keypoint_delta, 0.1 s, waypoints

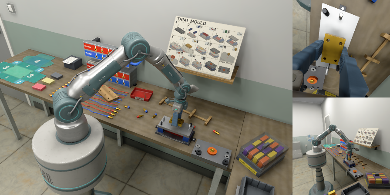R 213 954 1067, 3 100 5, 45 -6 89, 48. Camera 1059, 1 60 80, 100 -2 0

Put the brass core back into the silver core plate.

R500502501504499505496501491
